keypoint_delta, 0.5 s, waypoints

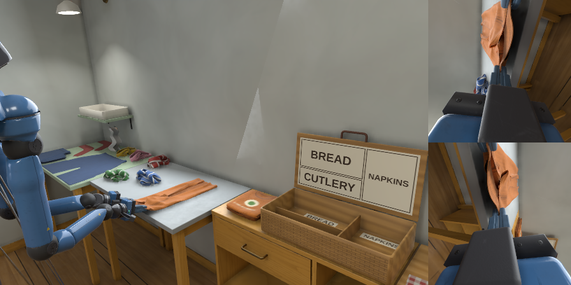R -409 707 1396, 57 34 74, 21 -94 27, 4. L -496 708 1486, 76 34 56, -27 94 -20, 3. Base. Camera 1547, -2 27 96, 100 7 0

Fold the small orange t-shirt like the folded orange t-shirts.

R467443467498507498500499501 L466442468497508498500500500 B500500500
